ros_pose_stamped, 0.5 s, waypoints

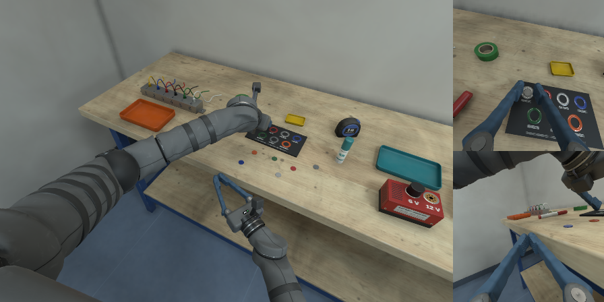R 514 190 -18, 62 78 10, 78 -62 0, 0. L 775 113 26, 75 -13 -65, -18 -98 0, 22. Camera 96 25 577, 66 22 -72, 32 -95 0
right_pose: {position: {x: 0.5140, y: 0.1899, z: -0.0180}, orientation: {x: -0.604, y: -0.290, z: -0.669, w: 0.322}}
right_gripper: {position: 0.0000}
left_pose: {position: {x: 0.7752, y: 0.1134, z: 0.0257}, orientation: {x: 0.904, y: -0.083, z: 0.419, w: 0.036}}
left_gripper: {position: 0.0222}

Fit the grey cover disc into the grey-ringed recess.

right_pose: {position: {x: 0.5080, y: 0.1627, z: -0.0183}, orientation: {x: -0.604, y: -0.290, z: -0.669, w: 0.322}}
left_pose: {position: {x: 0.7674, y: 0.1013, z: 0.0415}, orientation: {x: 0.902, y: -0.082, z: 0.421, w: 0.037}}
